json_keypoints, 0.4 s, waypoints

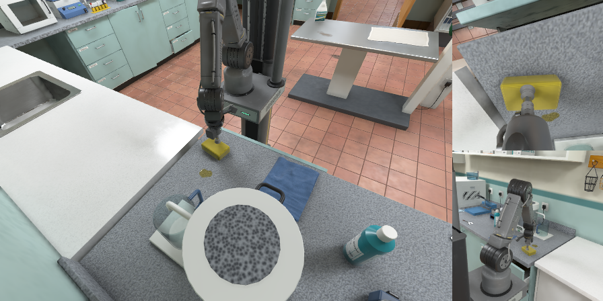R 430 127 931, 0 0 -100, 0 100 0, 40. Base. Camera 846 481 1505, -52 -40 -76, -54 84 -7
{"arm": {"points": [430.3, 126.8, 1050.7, 430.2, 96.7, 930.7, 430.1, 156.7, 930.6]}, "base": [0.0, 0.0, 0.000]}

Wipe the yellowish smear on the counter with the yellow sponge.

{"arm": {"points": [448.8, 137.3, 1043.5, 448.8, 107.3, 923.5, 448.8, 167.3, 923.5]}}
